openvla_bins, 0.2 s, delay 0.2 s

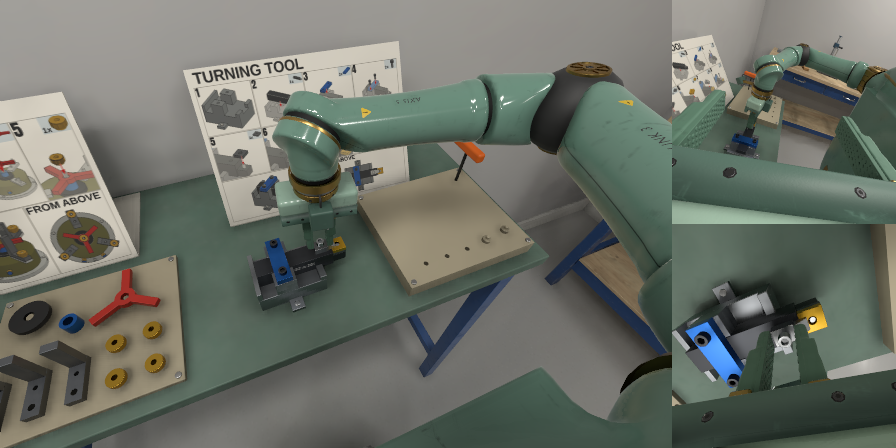R -28 25 528, 0 64 77, 97 -17 14, 22. L -334 -34 197, 91 -27 31, 41 61 -67, 110. Base. Head -21 50. Camera 484, 0 -64 -76

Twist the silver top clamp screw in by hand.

128 128 128 128 69 57 51 128 128 128 128 128 128 255 128 128 128 128 128
